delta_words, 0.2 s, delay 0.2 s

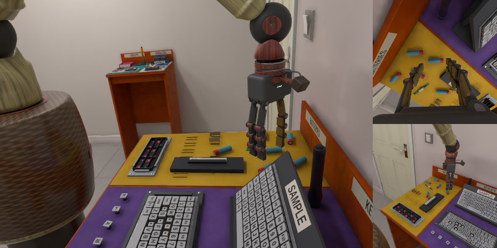R 169 321 586, 1 100 0, -84 0 -54, 66. Camera 394, -4 39 92, 99 11 0

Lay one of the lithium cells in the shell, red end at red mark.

R left 3 down 31 near 1 cw 1
